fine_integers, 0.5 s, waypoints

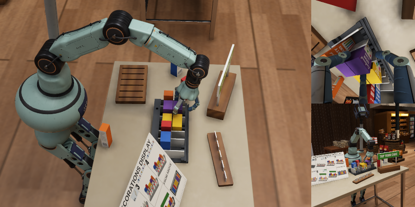R 537 -96 98, -26 -1 -96, 48 -87 -13, 68, tips 0 -42 146, 36 21 146, -37 21 146. Base. Camera 537 -1206 1389, -7 65 -75, 100 7 -2
53719,-9609,9839,-29498,-7864,4005,6839,0,-4242,14638,3592,2081,14625,-3688,2144,14634,0,0,0

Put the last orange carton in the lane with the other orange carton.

52747,-10055,13677,-29684,-7438,3841,5752,0,-3575,14641,3066,1815,14629,-3142,1769,14638,3,-1,0
